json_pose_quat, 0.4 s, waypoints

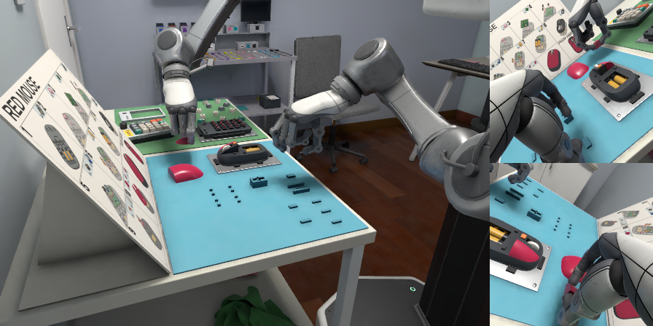R 632 -54 44, -5 4 -100, -17 98 5, 4, tips 17 35 122, 19 64 124, 7 47 74, -11 45 66. L 397 36 58, 17 -3 -99, -97 -18 -16, 21, tips 15 -25 123, 17 -76 123, 7 -47 80, -11 -44 71. Base. Camera 495 720 363, 1 -90 -44, -100 -1 0
{"right": {"position": [0.632, -0.054, 0.044], "rotation": [0.024, 0.087, -0.996, -0.024], "gripper": 0.004, "thumb": [0.017, 0.035, 0.122], "index": [0.019, 0.064, 0.124], "middle": [0.007, 0.047, 0.074], "ring": [-0.011, 0.045, 0.066]}, "left": {"position": [0.397, 0.036, 0.058], "rotation": [0.044, -0.764, 0.640, -0.072], "gripper": 0.021, "thumb": [0.015, -0.025, 0.123], "index": [0.017, -0.076, 0.123], "middle": [0.007, -0.047, 0.080], "ring": [-0.011, -0.044, 0.071]}, "base": [0.000, 0.000, 0.000]}

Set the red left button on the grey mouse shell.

{"right": {"position": [0.539, -0.028, 0.060], "rotation": [0.029, 0.117, -0.992, -0.024], "gripper": 0.000, "thumb": [0.017, 0.038, 0.121], "index": [0.019, 0.062, 0.123], "middle": [0.007, 0.047, 0.075], "ring": [-0.011, 0.044, 0.066]}, "left": {"thumb": [0.015, -0.026, 0.122], "index": [0.017, -0.077, 0.124], "ring": [-0.011, -0.043, 0.070]}}
